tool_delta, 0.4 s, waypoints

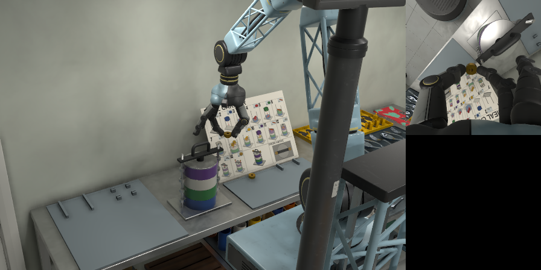R 98 688 1406, 0 100 -1, -97 0 24, 23, tips 0 -29 176, 30 99 175, 0 17 178, -30 95 176. Base. Camera 972, 1 45 89, 100 -2 0

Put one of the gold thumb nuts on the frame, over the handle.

R598609498500500468485t500510497i500500500m500486495r500500500 B500500500
